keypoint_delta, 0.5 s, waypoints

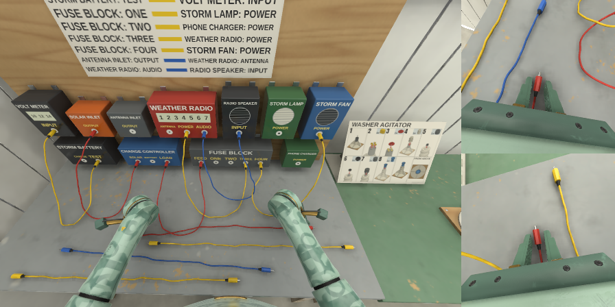R 276 661 248, 58 81 0, -1 1 -100, 24. L -373 661 218, -58 81 -5, -10 -1 100, 23. Base. Head 0 47. Camera 1477, 0 74 68, 100 0 0

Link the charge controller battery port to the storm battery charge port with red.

R501501499499500477499500525 L500500500502501478498501523 B500500500
